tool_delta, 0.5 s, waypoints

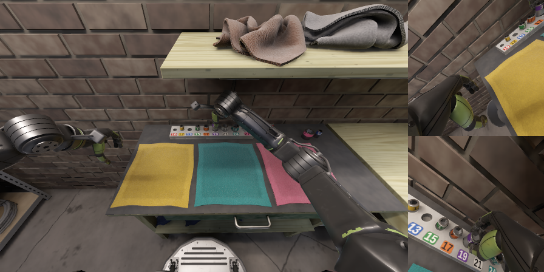R 56 417 498, -1 100 9, 1 -9 100, 21, tips 15 28 124, 24 64 126, 6 63 125, -10 43 55, -22 42 51. L -328 390 304, -1 100 0, 0 0 -100, 60, tips 15 -9 124, 24 -84 125, 6 -84 125, -10 -40 66, -22 -39 60. Base. Head 0 45. Camera 1278, 0 71 71, 100 0 0

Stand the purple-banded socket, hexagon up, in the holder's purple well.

R499499505500500500485t502516495i498490497m500494498r500500500l500500501 L500500500500500500501t500500500i500500500m500500500r500500500l500500500 B500500500 E499500
